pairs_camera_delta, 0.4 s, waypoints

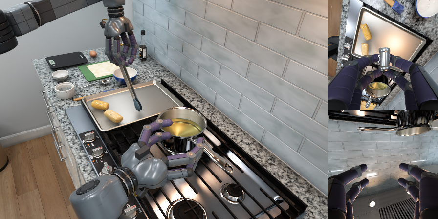R 44 76 693, 67 -39 63, -74 -41 53, 83, tips 22 -51 176, 22 51 176, -22 51 176, -22 -51 176. L -162 -193 1093, 8 85 51, 60 -45 66, 12, tips 23 16 177, 22 -15 175, -22 -11 173, -22 13 173. Camera 744, 4 -81 -58

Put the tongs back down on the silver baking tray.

R: position x=+1 y=+0 z=+0 grip=-1 thumb thumb_x=+0 thumb_y=-1 thumb_z=+0 index index_x=+0 index_y=+0 index_z=+0 middle middle_x=+0 middle_y=+0 middle_z=+0 ring ring_x=+0 ring_y=+0 ring_z=+0 | L: position x=-50 y=+29 z=+65 rotation rx=-2.2 ry=+4.6 rz=-4.2 grip=-12 thumb thumb_x=+0 thumb_y=-8 thumb_z=-3 index index_x=+1 index_y=+11 index_z=-3 middle middle_x=+0 middle_y=+0 middle_z=+0 ring ring_x=+0 ring_y=+0 ring_z=+0
